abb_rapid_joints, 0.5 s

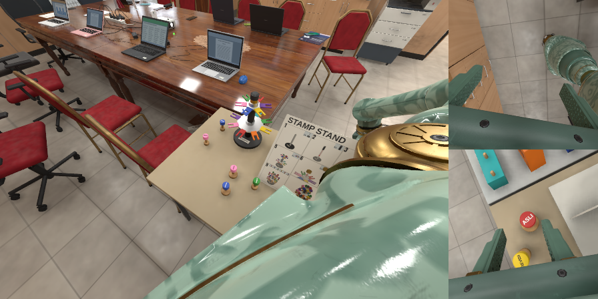R joints 71 98 -119 70 116 -80 -10, 55 -725 889, -53 -7 -85, -12 99 -1, 51. L joints 120 2 56 113 1 135 0, 169 502 1313, 0 0 -100, 0 -100 0, 110. Torso joints 393. Base. Head -37 53. Camera 108 -44 1422, 49 -36 -79, -60 -80 0
T_ROB_R: MoveAbsJ [70.5,98.0,-119.4,70.0,115.6,-79.6,-10.4], vmax, fine, tool0;
T_ROB_R: g_MoveTo 51.0;
T_ROB_L: MoveAbsJ [120.3,2.1,55.8,113.1,1.1,135.4,0.4], vmax, fine, tool0;
T_ROB_L: g_MoveTo 110.0;
Set_torso [392.6];
Set_base [0.0,0.0,0.0];
Set_head [-36.6,52.6];

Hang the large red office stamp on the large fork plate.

T_ROB_R: MoveAbsJ [68.7,95.9,-122.8,68.9,116.5,-74.1,-12.1], vmax, fine, tool0;
T_ROB_L: MoveAbsJ [120.3,2.0,55.8,113.2,1.1,135.4,0.4], vmax, fine, tool0;
